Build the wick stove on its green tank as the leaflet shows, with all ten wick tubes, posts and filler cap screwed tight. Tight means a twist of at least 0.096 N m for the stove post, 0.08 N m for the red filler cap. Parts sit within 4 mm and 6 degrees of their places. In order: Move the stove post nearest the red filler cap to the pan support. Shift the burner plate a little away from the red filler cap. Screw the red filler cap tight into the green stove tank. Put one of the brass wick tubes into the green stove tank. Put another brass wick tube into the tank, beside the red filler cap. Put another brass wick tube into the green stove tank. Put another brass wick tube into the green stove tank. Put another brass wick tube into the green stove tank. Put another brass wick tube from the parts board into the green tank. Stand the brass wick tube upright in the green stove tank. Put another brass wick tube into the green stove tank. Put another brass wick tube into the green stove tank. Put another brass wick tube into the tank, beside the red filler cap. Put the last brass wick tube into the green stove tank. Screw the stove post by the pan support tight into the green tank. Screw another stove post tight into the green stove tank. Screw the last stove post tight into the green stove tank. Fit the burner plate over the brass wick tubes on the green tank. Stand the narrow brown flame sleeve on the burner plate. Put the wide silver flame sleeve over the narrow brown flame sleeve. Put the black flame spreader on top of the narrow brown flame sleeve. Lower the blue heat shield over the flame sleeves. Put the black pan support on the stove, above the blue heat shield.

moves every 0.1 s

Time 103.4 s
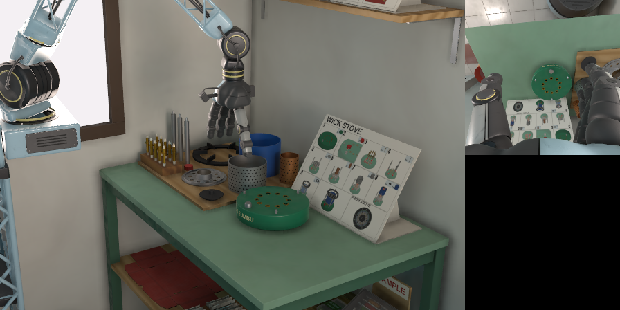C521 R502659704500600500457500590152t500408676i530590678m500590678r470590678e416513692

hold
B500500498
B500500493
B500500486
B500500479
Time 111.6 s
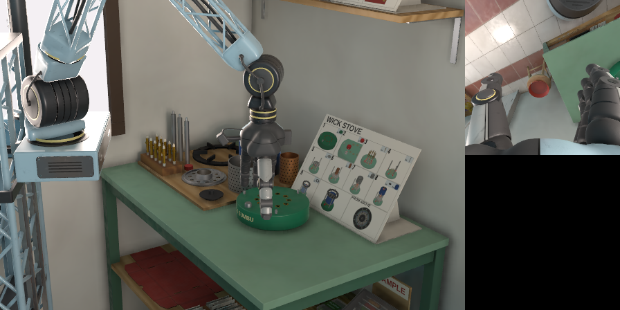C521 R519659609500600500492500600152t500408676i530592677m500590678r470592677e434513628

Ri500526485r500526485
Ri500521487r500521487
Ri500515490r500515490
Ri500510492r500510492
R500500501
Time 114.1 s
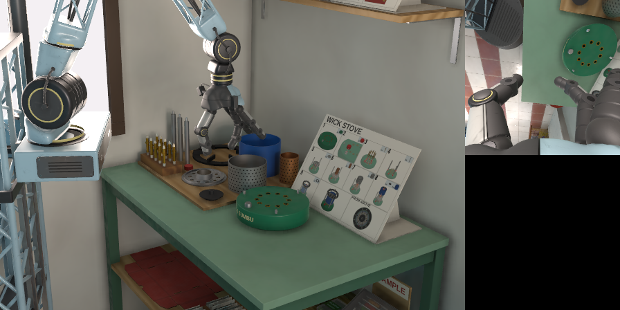C521 R494661703500600500581500559060t500451676i530623659m500534678r470623659e427501673

R486501554501516500500t500512500m500497500
R487501554501516500500t500512500m500497500
R487501553501516500500t500511500
R486501553501517500500t500504499i500501499m500491498r500501499
R486501554501517500500t500501500i500502498m500499500r500502498
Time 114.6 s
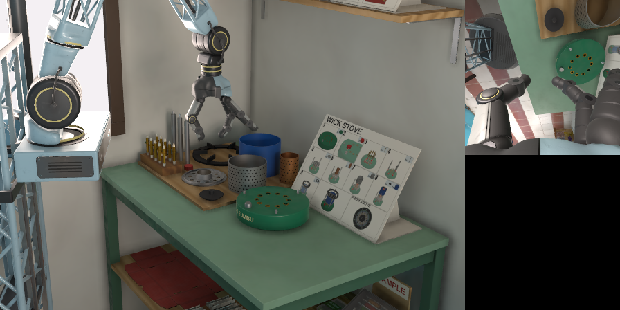C521 R486661732500600500595500531040t500464676i530622659m500527677r470622659e428502684

R486501554501516500500t500502500
R486501553501516500500t500505499i500502498m500495499r500502498
R486501553501516500500t500500501i500503497m500502500r500503497
R486501553501516501500t500502500i500503497r500503497e508508524
R486501554501517501500i500504496r500504496e508509525
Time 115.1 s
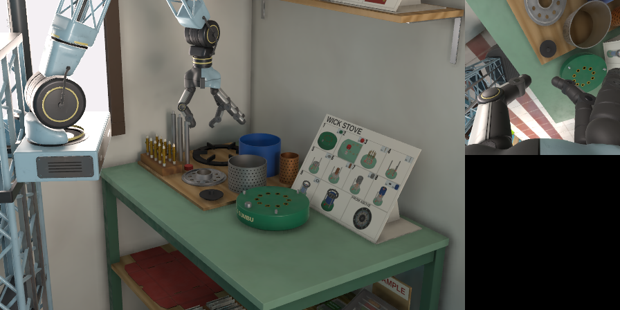C521 R478662761500600500600500501040t500466676i530621660m500529677r470621660e431506698

R487501553501517500500i500505496
R486501554501516500500t500501500r500505496
R486501554501516500500i500503497r500503497
R487501553500516500500r500503497
R486500553500516500500r500501499
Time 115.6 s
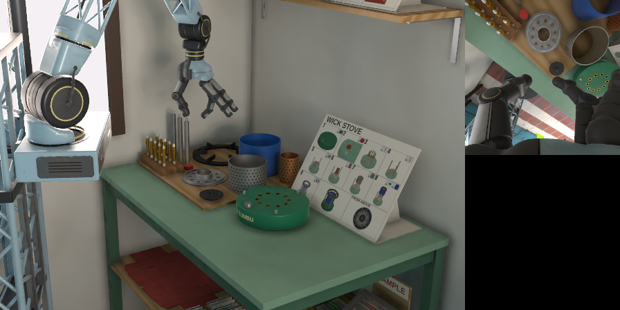C521 R470662790499600499595500469039t500467676i530625656m500530678r470625657e432511715

R486501554501516499500
R486501553501516499500
R486501552501516500500
R487501550501516500500
R489500544501513500500
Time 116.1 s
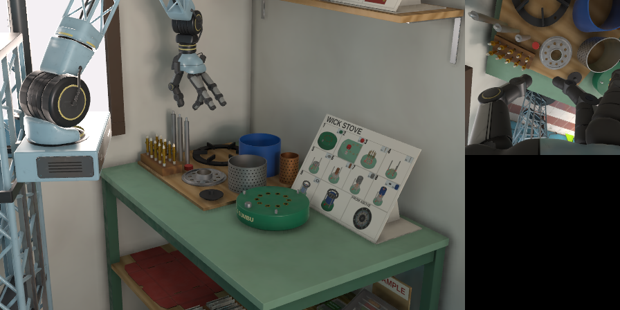C521 R463663818500600500581500442039t500467676i530625656m500530678r470625657e430519734

R491500532501509500500
R495500519501506500500
R498500507
hold
hold
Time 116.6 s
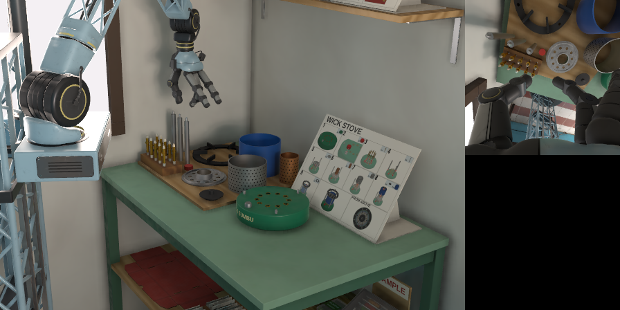C521 R460663826500600500577500436039t500467676i530625656m500530678r470625657e428523740

R500499499500500500500
R500500500
R500500500
R500501501500499499500t500502500m500498500
R500502506500495499500t500505500m500496500
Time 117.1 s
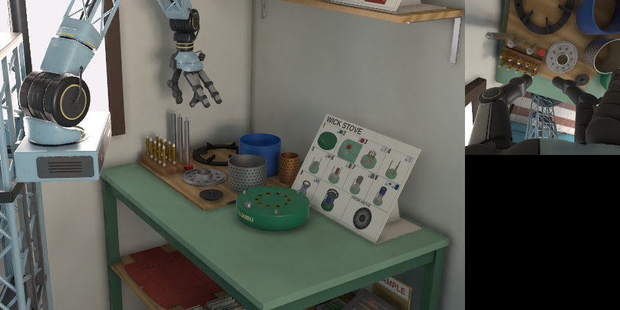C521 R461663826500600500577500436039t500468676i530625656m500530678r470625657e428523740

R499505513499490499500e507509508
R500510520499484498500t500501500m500499500
R500514525499481498500t500508498i500496504m500488497r500496503
R498517525499481498500t500502500i500500501m500499500r500499500
R498519519499485498500t500505499i500498502m500493499r500499501
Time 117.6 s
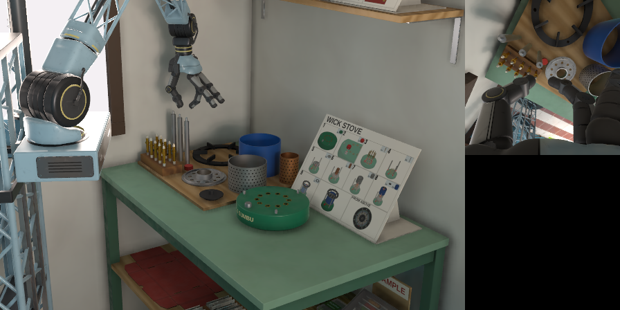C521 R460669836503600498592496461023t500474675i530624658m500521676r470622659e432531748

R499518510500492499500t500498501i500501499m500504502r500503498
R500514503
Rt500498501
hold
Ri500502498
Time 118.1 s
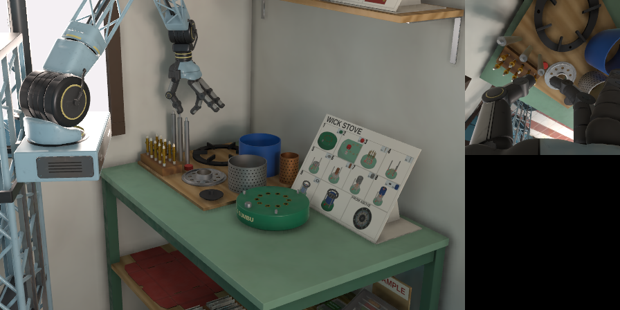C521 R460675839504600498595496468028t500473676i530623658m500525678r470625657e433535752

R499500500
R500503500
R500511500
R500518501
R500523501
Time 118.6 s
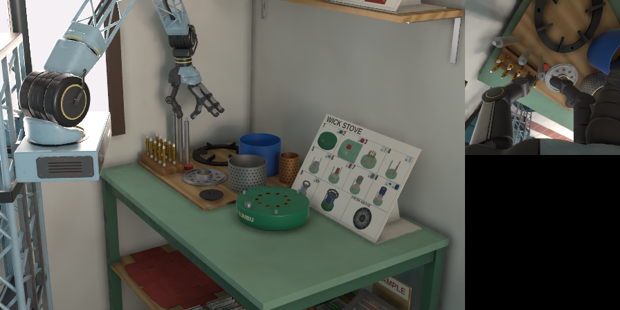C521 R460681840504600498595496468028t500473676i530623659m500525678r470625657e434537754

R500524500t500503500i500502498m500497500
R500522499t500505500m500495500
R500516499t500505500m500495500
R500508500t500505500m500495500
Rt500505500m500495500
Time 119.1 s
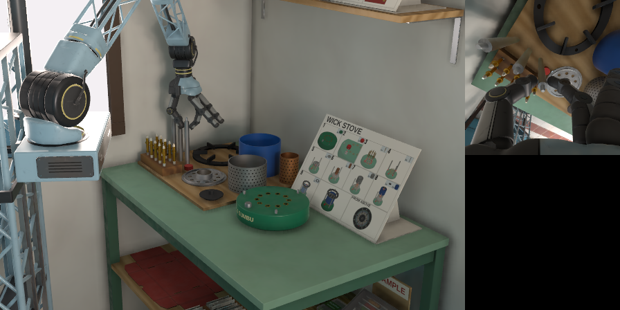C521 R460689840504600498595496468017t500479676i530622660m500519678r470625657e435542758

Rt500501499m500498499
Rt500505498i500501499m500492497r500498502
Rt500509496i500497503m500486494r500494505
R500496499t500511496i500493506m500483493r500491508
R500490499i500491507r500492506
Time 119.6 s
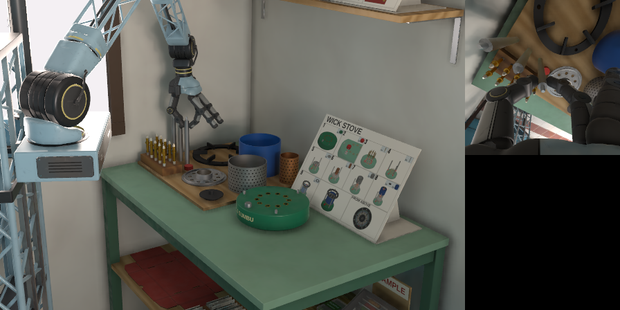C521 R460688839504600498595496468013t500480675i530617664m500516677r470618663e435541758

R502482501i500492506r500492506
R508475506i500494504r500492506
R517474513i500495503r500492505
R527481521i500495503r500492505
R534491526i500494504r500494504e517521510
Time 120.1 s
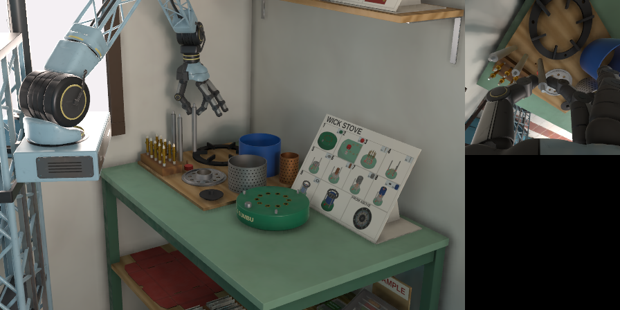C521 R468677847504600498595496468013t500481675i530607670m500516677r470606671e436541756

R537497529i500494504r500493504e519527513
R535501527e517529514
R528507522i500499500r500498501e513528513
R519512516r500498501e509523511
R510514508i500500499r500498501e505515507
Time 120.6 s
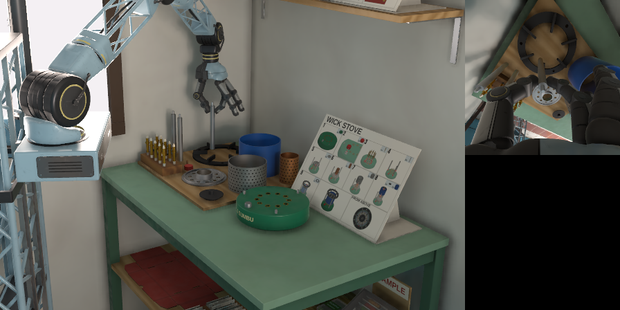C521 R483681859504600498595496468013t500481675i530603673m500516677r470600674e445556764

R503513502i500497502e502508504
R500511500501500499500i500495503e501504502
R500508500
R500505499i500499500r500498500
R499502499
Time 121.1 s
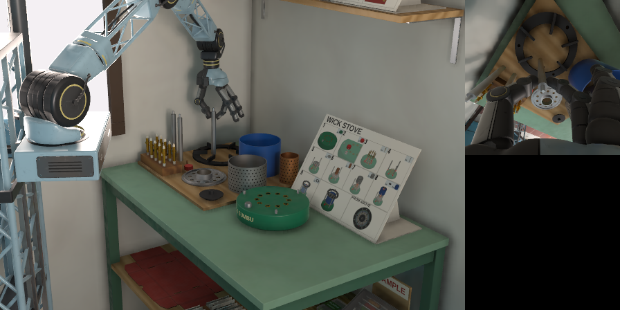C521 R484686859504600499595495468013t500481675i530598675m500516677r470597675e445559765

Ri500499500r500498501
R500500500i500497501r500498501
hold
hold
R499503499
R499507499500500499500
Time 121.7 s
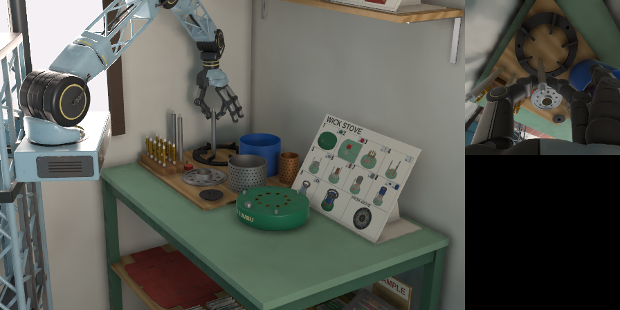C521 R484686859504600499595495468013t500481675i530596676m500516677r470595676e445559765

R499508500
R499507500
hold
hold
hold
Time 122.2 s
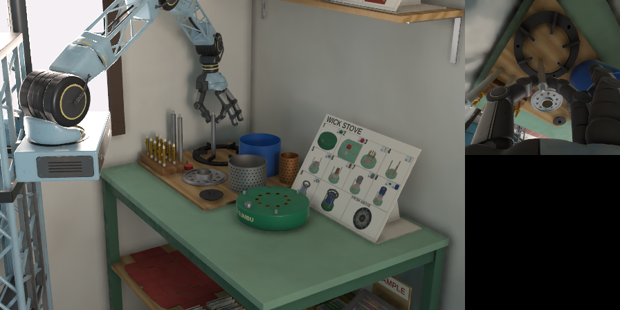C521 R483690859505600499594495468013t500481675i530596676m500516677r470595676e445561766

hold
R501500500t500508498i500499500m500488496
R500501500t500503499m500496499
Rt500499500i500501500m500501500
Ri500501500
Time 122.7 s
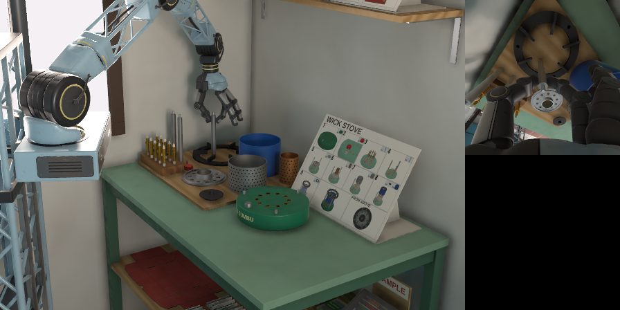C521 R483690859505600499594494468015t500480675i530596676m500518678r470595676e445561766

Rt500499500
Rt500499500m500501500
Rt500497500m500503500
Rt500494500i500509495m500506500r500510495
Ri500517490r500519490
R500498499i500519488r500519488
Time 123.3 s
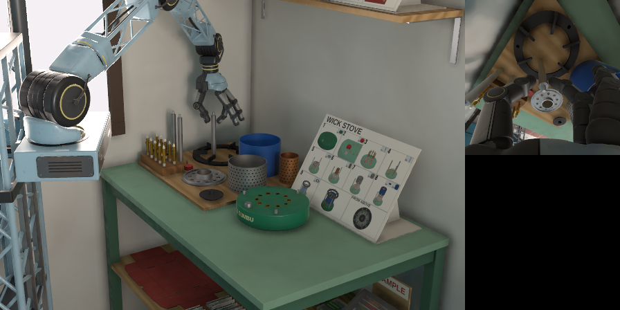C521 R483690859505600499594494468025t500475675i530604672m500523678r470605672e445561767

R500490499i500518488r500514490
R500482498501501500500t500498500m500502500
R499477489501508500500t500495500i500508494m500506500r500507494
R497477477500516500500t500492500m500509500
R495489465500524501500t500489500i500502498m500511500
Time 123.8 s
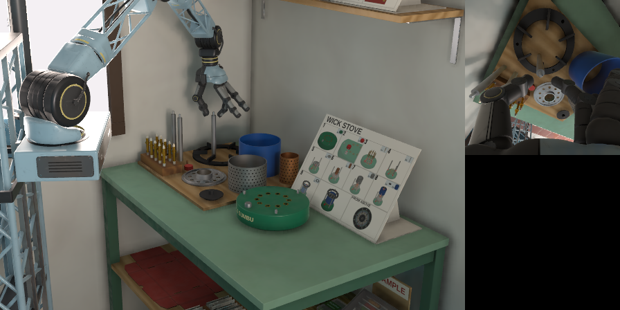C521 R483681854505600499590495456037t500469676i530623659m500529678r470614666e443552762

R493503457500531501500t500488500m500511500r500506495
R494512453500534501500t500488500i500502498m500511500
R493513452500534501500t500488500i500503497m500511500
R493515452500534501500r500506495e493483488
R494518453500533501500
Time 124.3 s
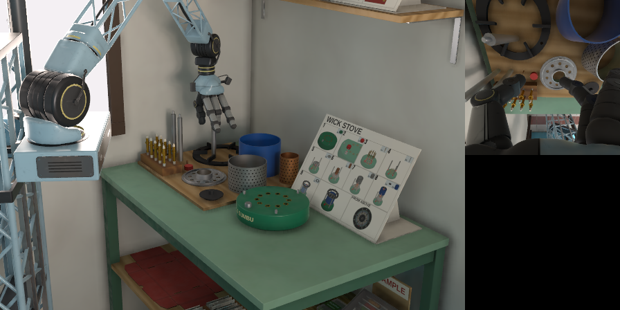C521 R479686829503600498548497412069t500453676i530622659m500545678r470616664e437540754

R494522456500531501500
R494525460500528501500r500505496
R495526468499522501500r500505496
R497527476499517500500r500505496
R498529483500512500500r500504496
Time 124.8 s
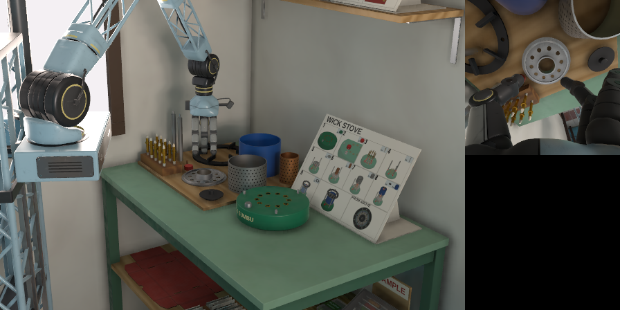C521 R477700810500600498501498400073t500451676i530622659m500547678r470622659e436538754

R498531488500508500500
R500526493500504500500r500503497
R500520497r500505496
R500510499
Rr500502498
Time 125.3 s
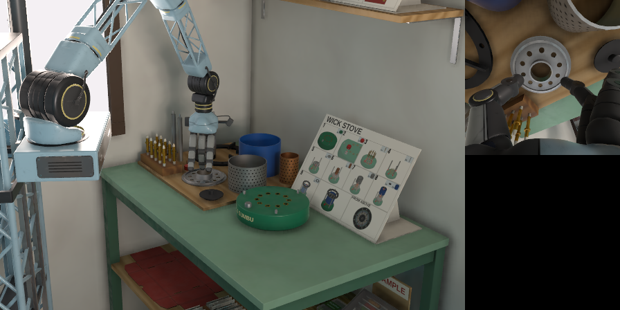C521 R477712806500600498494498400073t500451676i530622659m500547678r470625657e439545758

hold
R500500500
R500501500
R500506500
R500512501
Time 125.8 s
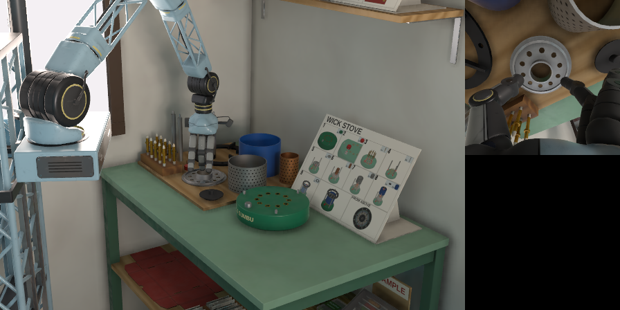C521 R477713806500600498494498400073t500451676i530622659m500547678r470625657e439546759

R500517501
R500518501500501500500t500502500i500503497m500498500
R500516500t500505500m500495500
R500513500t500509500m500491500
R500508500t500506500i500503497m500495500
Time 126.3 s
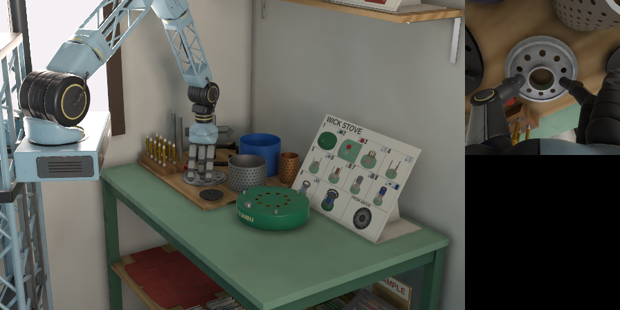C521 R477722807500600497493497400064t500455676i530622660m500542678r470625657e441552763

R500502500t500505499i500502498m500493499r500498502
Rt500501500i500503497m500499500r500500499
Rt500503500m500497500r500500499
Rt500505499i500503497m500493499r500499500
Rt500511498i500499500m500483496r500497503
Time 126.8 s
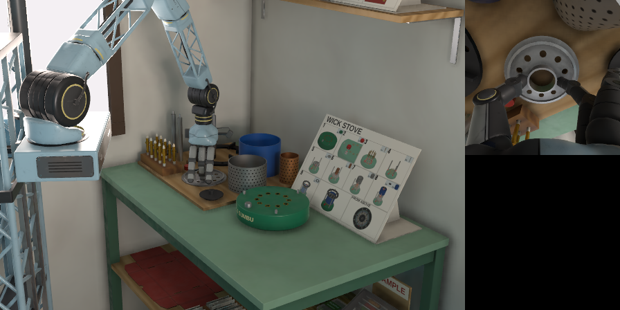C521 R477723807500600498493498400055t500459675i530620661m500537678r470623657e441553763

Rt500517496i500496503m500474493r500495504
Ri500494504r500492506
Rt500519496i500496503m500474493r500492506
R500498500t500518496i500498502m500476493r500492506
R500491500t500517497m500477494r500492505e500494495
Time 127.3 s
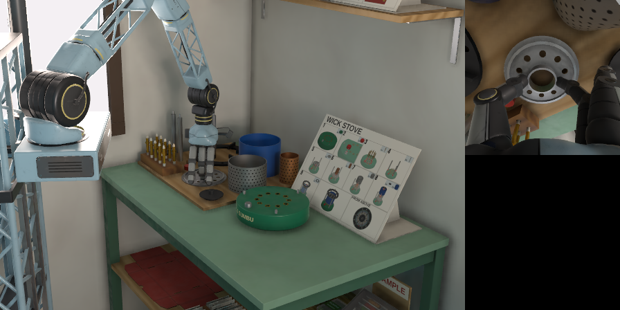C521 R477723807500600498493498400051t500461675i530609670m500536677r470614665e441553763

R500484499500501500500t500515497i500499500m500477494r500492505e497488492
R499479494500509500500m500478494r500492505e492483492
R497480488500519500500t500514497i500497502m500479495r500494504
R496485484500525500500t500513497i500494503m500480495r500494504e480486500
R496493483500527500500m500481495r500493504e473494509
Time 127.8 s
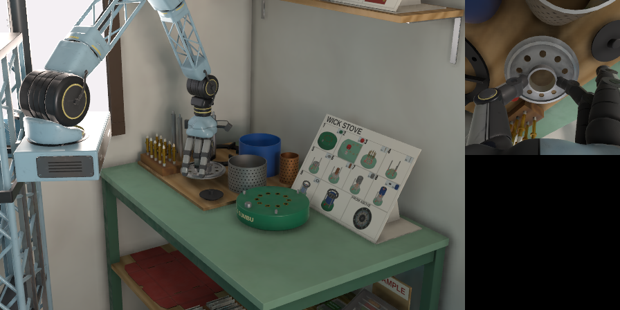C521 R476714802500600498469498405052t500461675i530605672m500536678r470603672e436545760

R496500484499527500500t500512498r500493504e474500514
R497505486499524500500i500495502m500482496r500494503e478505515
R499509490500516500500i500495502e484509515
R499511494500509500500i500495502e490511513
R500508497e495508508
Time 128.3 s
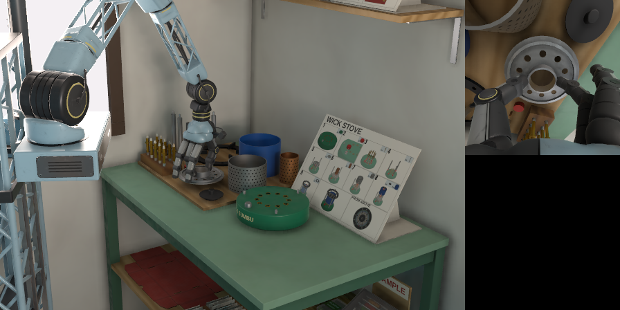C521 R475717796499600499437498423052t500461676i530597675m500536678r470595676e426547767

R500503498t500511498i500498501m500483496
hold
Rm500484496
R500500500t500510498
R500505500
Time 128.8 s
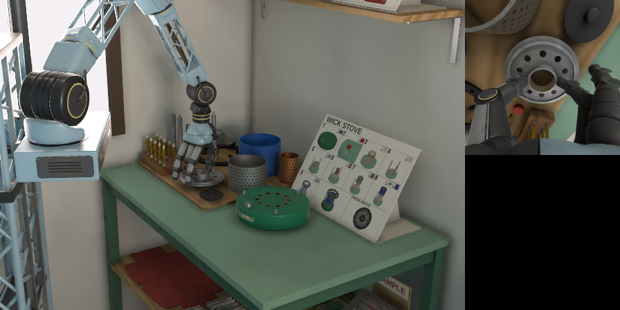C521 R475718796499600498436498423052t500461676i530595676m500536678r470595676e425548768

R500511500499500499500
R500512501
R500509501
R500504499
hold
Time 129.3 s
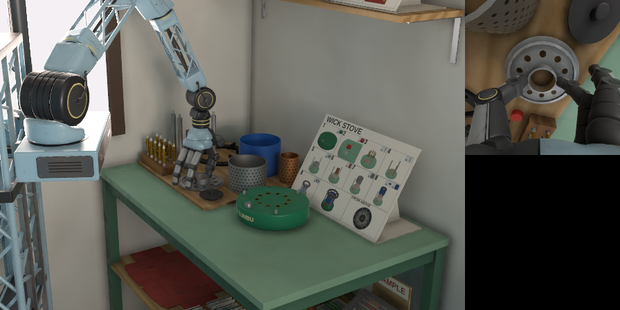C521 R475723796500600497436498423052t500461676i530595676m500536678r470595676e426552770

R500500500
hold
Rt500508499m500488498
Rt500503499m500496499
R500501500t500499500m500501500
hold
Rt500499500
Rt500499500m500501500
Rt500497500m500503500
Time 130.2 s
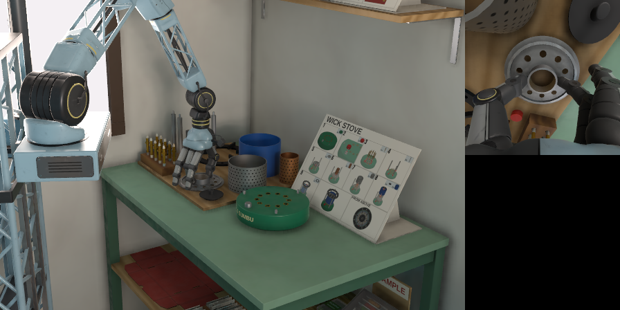C521 R475723796500600497436498423057t500459676i530595676m500539678r470595676e426552770

Rt500494500i500510495m500505500r500510495
R500499499t500494500i500517491r500519489
R500495499t500495500i500517490r500520488
R500489500t500499500i500516489m500501500r500517488
R500483500t500501500i500513490r500512491
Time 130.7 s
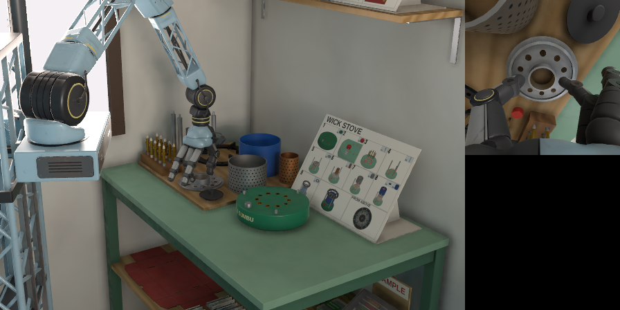C521 R475720796500600497436498423066t500453676i530616664m500543678r470618662e425550769

R500480500i500510492r500508494
R500483499i500506495
R500487500r500501499
R500494500
R500498500i500501499r500502498
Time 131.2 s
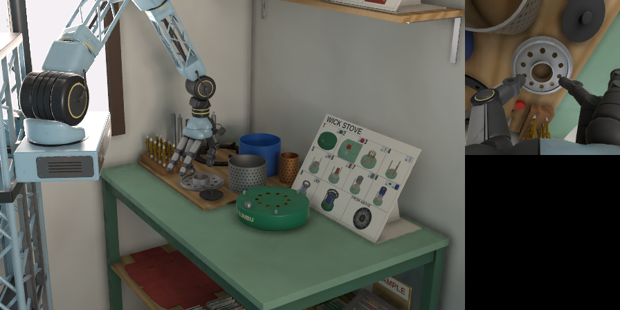C521 R475713796500600497436498423065t500454676i530624657m500543678r470622659e422545767

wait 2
Rt500498501i500499501m500502501r500502498
Rt500487504i500491508m500514503r500494505
Rt500470504i500479515m500528503r500481513
Rt500458500i500473518m500540500r500479514
Rt500466497i500476513m500529498r500478512
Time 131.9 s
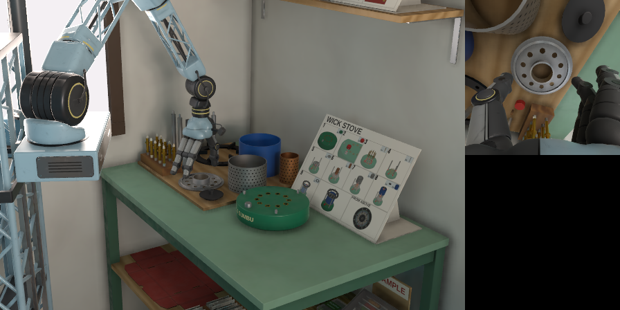C521 R475713796500600497436498423134t500421680i530602673m500578681r470599676e422545767

Ri500485507m500517497r500488504
Rt500492497i500492503m500508498r500496500
hold
Rm500503499
R499499502500498500500t500502499i500496500m500497499r500497499
